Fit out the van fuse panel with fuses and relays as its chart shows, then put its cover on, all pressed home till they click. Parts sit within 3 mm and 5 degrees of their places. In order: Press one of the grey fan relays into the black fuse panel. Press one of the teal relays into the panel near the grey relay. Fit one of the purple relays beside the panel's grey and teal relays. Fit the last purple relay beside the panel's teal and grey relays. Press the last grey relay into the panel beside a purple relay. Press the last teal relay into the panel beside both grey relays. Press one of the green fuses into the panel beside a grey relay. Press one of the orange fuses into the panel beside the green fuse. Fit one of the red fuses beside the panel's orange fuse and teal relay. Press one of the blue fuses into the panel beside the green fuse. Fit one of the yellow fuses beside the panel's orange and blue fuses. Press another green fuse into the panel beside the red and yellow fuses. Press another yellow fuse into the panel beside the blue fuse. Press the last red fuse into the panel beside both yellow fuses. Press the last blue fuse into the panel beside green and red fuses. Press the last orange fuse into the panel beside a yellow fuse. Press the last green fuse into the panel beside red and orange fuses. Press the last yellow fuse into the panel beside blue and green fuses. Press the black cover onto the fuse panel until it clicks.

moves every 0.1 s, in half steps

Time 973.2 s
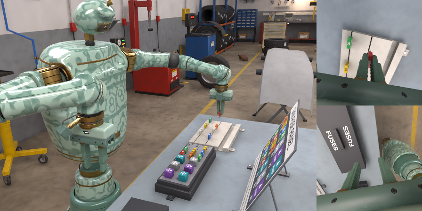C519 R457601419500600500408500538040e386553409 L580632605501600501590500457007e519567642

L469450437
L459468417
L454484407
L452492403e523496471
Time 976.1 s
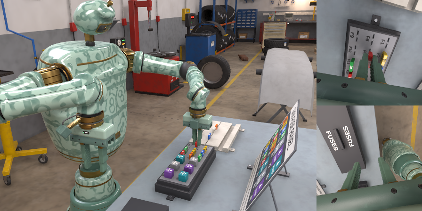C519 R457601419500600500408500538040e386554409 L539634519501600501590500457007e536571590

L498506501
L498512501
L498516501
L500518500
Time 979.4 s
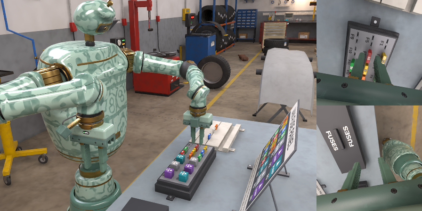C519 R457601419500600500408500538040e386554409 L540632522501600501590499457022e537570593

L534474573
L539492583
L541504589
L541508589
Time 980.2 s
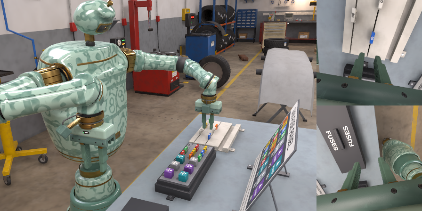C519 R457601420500600500408500538040e386554409 L557632556501600501590500457022e531569623

L522538545
L511538523
L504524507
L501508502
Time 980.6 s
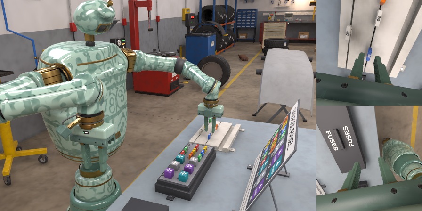C519 R458601419500600500408500538040e386554409 L560639562500600501590500457022e529572626

hold
hold
L497512499
L496524497
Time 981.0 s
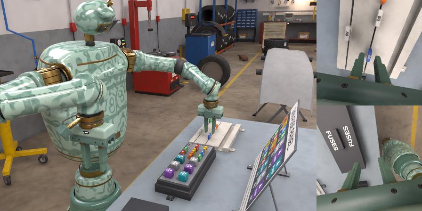C519 R457601419500600500408500538040e386554409 L560641562501600501590500457022e529572626

L496530497
L498526501
L498520501
L500510500
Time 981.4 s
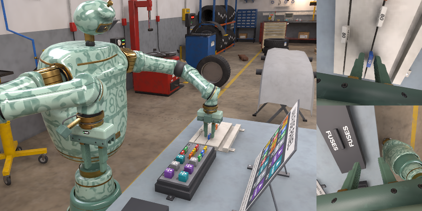C519 R457601420500600500408500538040e386554409 L559646562501600501590500457022e529575625

L500504500
hold
hold
L500498500500500500478
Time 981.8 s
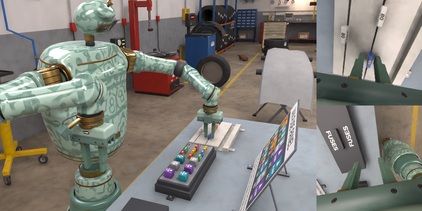C519 R457601419500600500408500538040e386554409 L559646562501600501590500457022e529575625

hold
hold
hold
L498496501
L498476501
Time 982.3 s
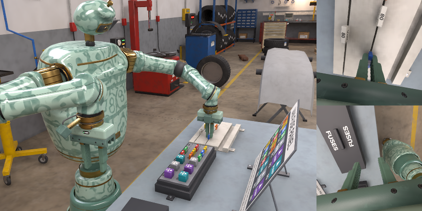C519 R457601419500600500408500538040e386554409 L559646562501600501590500457007e529575625

L499452498
L495434494
L488430486
L476434469
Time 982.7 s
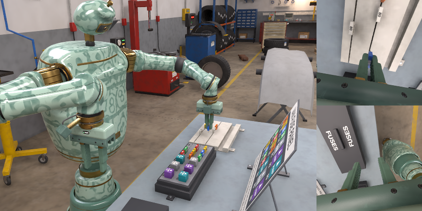C519 R457601420500600500408500538040e386554409 L558632560501600501590499457007e529570626

L463446451
L450462435
L442476424
L441486420
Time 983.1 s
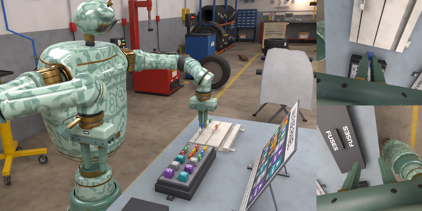C519 R457601419500600500408500538040e386554409 L548625546501600501590500457007e533566618

L440492418
L440494418
L440500423
L449516432
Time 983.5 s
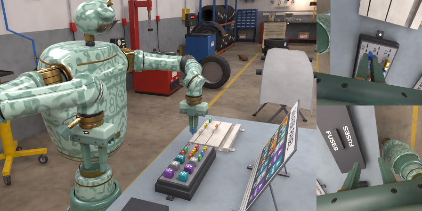C519 R457601419500600500408500538040e386554409 L535625529501600501590500457007e537566602

L460534446
L475544468
L489542487
L495528498
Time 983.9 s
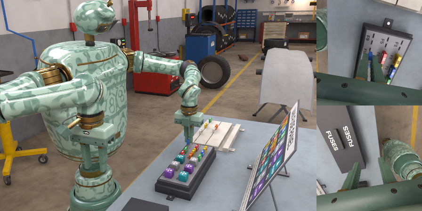C519 R458601419500600500408500538040e386554409 L531634523501600501590500457007e536571594

L498510501
hold
hold
L501504502
L503510501
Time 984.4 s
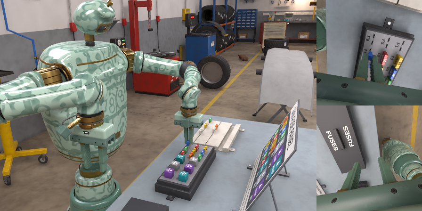C519 R457601419500600500408500538040e386554409 L531634523501600501590500457007e536572594

L500516500501500502500
L499518498
L500518500
L500520500
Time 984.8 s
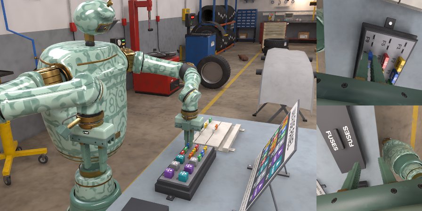C519 R457601419500600500408500538040e386553409 L531638523500600501590501457007e536574594

L500522500
L500526500
hold
L501512502
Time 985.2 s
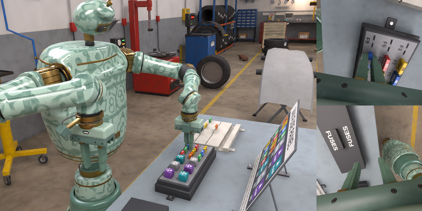C519 R457601420500600500408500538040e386553409 L531639523500600501590500457007e536575593

L501504502
L501498502
L501496502
hold
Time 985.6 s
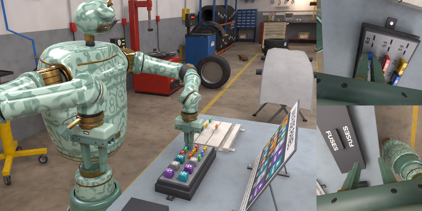C519 R457601419500600500408500538040e386554409 L531639523500600501590501457007e536575594

hold
L498498501
hold
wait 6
L498498501500500500515
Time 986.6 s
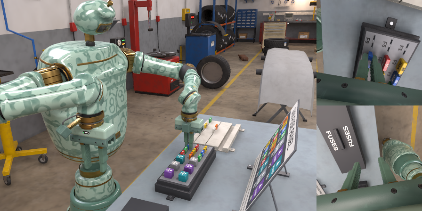C519 R458601419500600500408500538040e386554409 L531639523500600501590500457007e536575594

hold
hold
hold
L501494502
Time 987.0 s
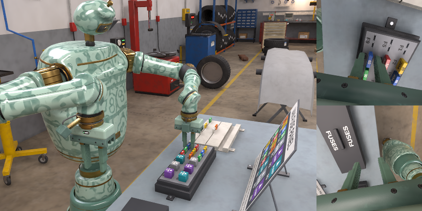C519 R457601419500600500408500538040e386554409 L531639523500600501590500457022e536575594

L502470504
L508446512
L522444536
L536456560
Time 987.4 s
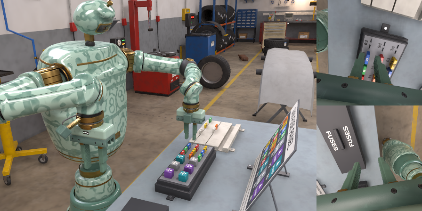C519 R457601419500600500408500538040e386554409 L534630528500600501590500457022e537569598

L550476578
L556492586
L557504592
L558506594
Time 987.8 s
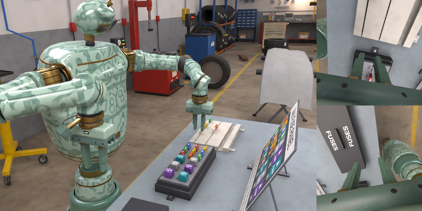C519 R457601419500600500408500538040e386554409 L546628546500600501590500457022e534567614

L558508596
L558508596
L559506593
L560506595
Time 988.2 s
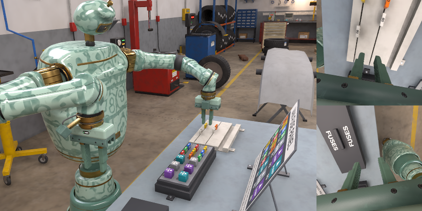C519 R457601419500600500408500538040e386554409 L558630566500600501590501457022e528567629

L559506593
L557510592
L554516587
L547526577
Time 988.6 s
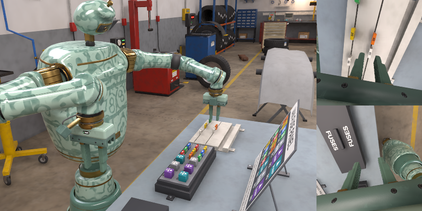C519 R457601420500600500408500538040e386554409 L570633585499600501590501457022e523567637

L532538551
L516540528501500497500
L505526511
hold
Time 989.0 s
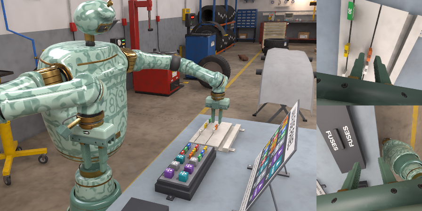C519 R458601419500600500408500538040e386554409 L573639590500600501590501457022e522570639

L500500500
hold
L499502498
L499512498
L498524496499500498500
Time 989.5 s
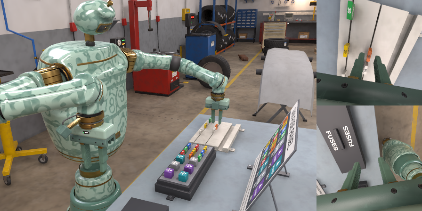C519 R457601419500600500408500538040e386554409 L573640590500600501590500457022e522570638

L499530498
L499526498
L500516500
L498508501
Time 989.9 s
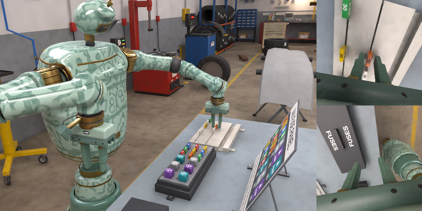C519 R458601419500600500408500538040e386554409 L573646590501600501590500457022e522572637

hold
L500500500
L499500498500500500478
hold
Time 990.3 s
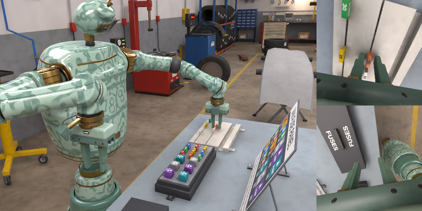C519 R457601419500600500408500538040e386554409 L573646590501600501590500457021e522572637

hold
hold
hold
L500482500
L500456500
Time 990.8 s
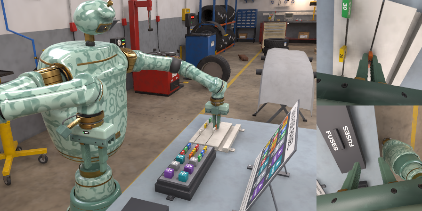C519 R458601419500600500408500538040e386554409 L573645589501600501590500457007e522572638

L496434493
L493424481
L487430460
L479444435
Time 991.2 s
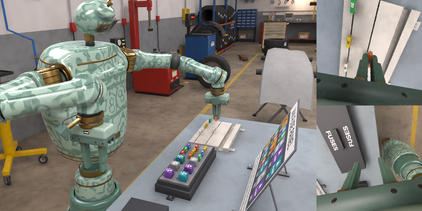C519 R457601420500600500408500538040e386554409 L571631585501600501590499457007e523567638

L470462412
L466478399e533492446
L463490393
L462492392
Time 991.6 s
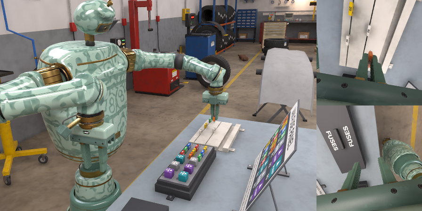C519 R457601419500600500408500538040e386553409 L565625565501600501590499457007e529566628

L462494392
L465494392498500501500
L464496391
L465494392
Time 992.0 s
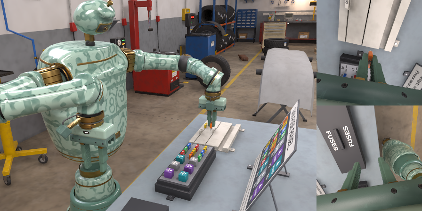C519 R458601419500600500408500538040e386553409 L558625543501600501590500457007e535566611

L467506401
L470524417
L478542442
L489550470
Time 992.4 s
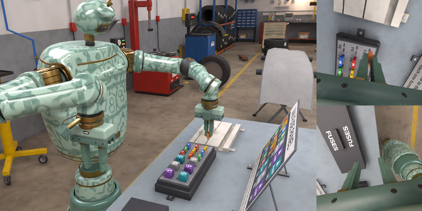C519 R457601419500600500408500538040e386553409 L552629525501600501590500457007e537569595

L496540491
hold
L498502501
L500500500
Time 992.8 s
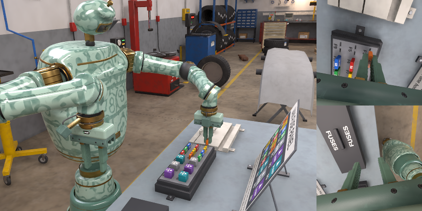C519 R457601419500600500408500538040e386553409 L551634524501600501590499457007e536572594

hold
L500504500
L499508498
L499512498
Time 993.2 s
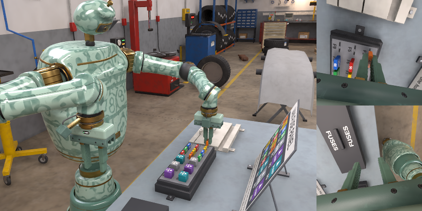C519 R457601419500600500408500538040e386553409 L551635523501600501590500457007e536573593

L500516500
L498518501
L498522501
L500524500
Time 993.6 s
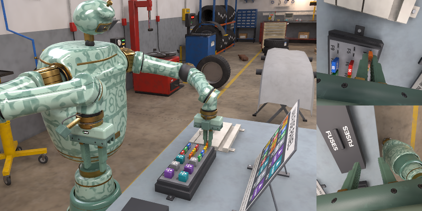C519 R457601420500600500408500538040e386553409 L551638523501600501590499457007e536574593

L500526500
L500526500
L500516500501500502500
L500510500
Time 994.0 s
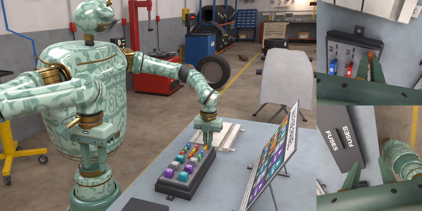C519 R457601420500600500408500538040e386553409 L551639523501600501590500457007e535575592

L500502500
L500498500
hold
hold
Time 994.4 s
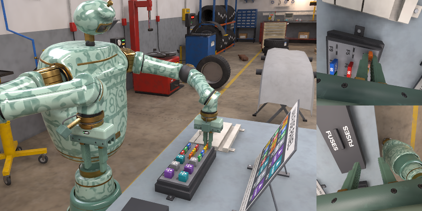C519 R457601419500600500408500538040e386553409 L551639523500600501590500457007e536575592

L500498500500500500515
hold
hold
hold
L501492502
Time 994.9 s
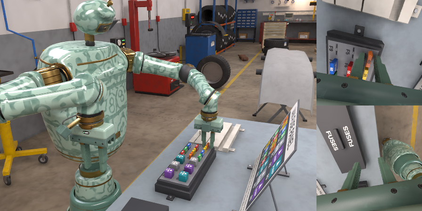C519 R457601419500600500408500538040e386553409 L551639523500600501590500457022e536575592

L500468504
L503448514
L507446541
L513458572
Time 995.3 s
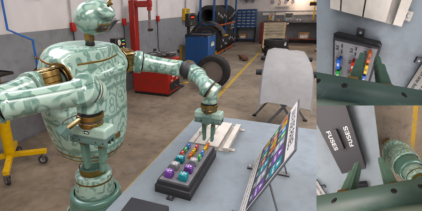C519 R457601419500600500408500538040e386553409 L552631527500600501590500457022e536570597

L519476593500500500500
L521492606
L522502612
L523506614
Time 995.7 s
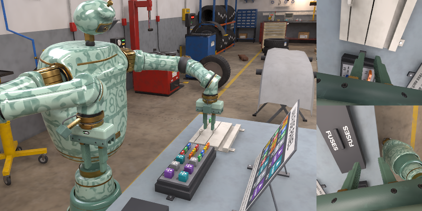C519 R457601419500600500408500538040e386553409 L556628548501600501590500457022e534568616

L522506612
L522506612
L522506612
L522506612
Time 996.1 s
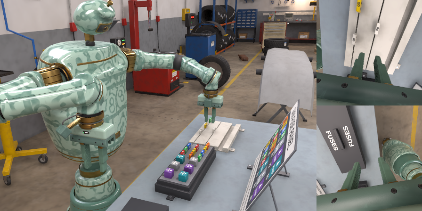C519 R457601419500600500408500538040e386553409 L561629571500600501590500457022e526567633

L523506614
L523506614
L522504612
L522508612
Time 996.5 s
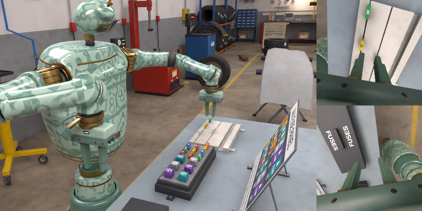C519 R457601419500600500408500538040e386553409 L565631594500600501590500457022e517565646

L522514603
L518524591
L513536563
L506542535
